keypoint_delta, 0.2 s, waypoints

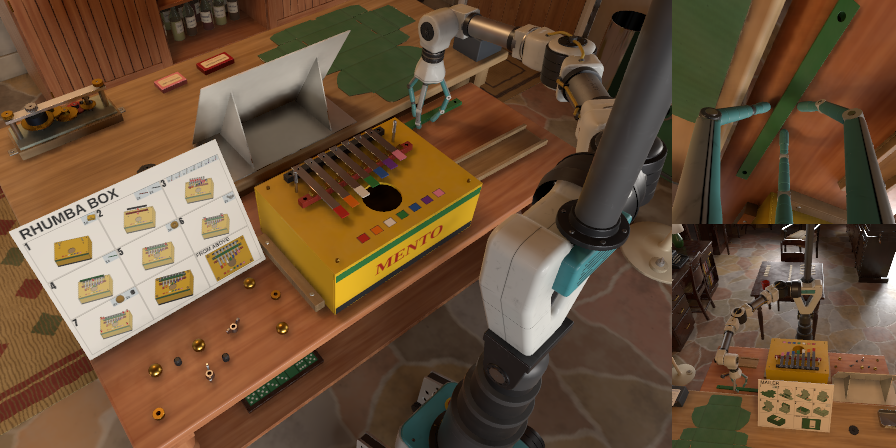R 260 984 1265, 0 100 0, 59 0 -81, 48, tips 0 -31 200, 26 15 200, -26 15 200. Base. Camera 1759, 0 76 66, 100 0 0

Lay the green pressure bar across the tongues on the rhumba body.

R500502500503500496498500504t500500500i500501500m500500500 B500500500
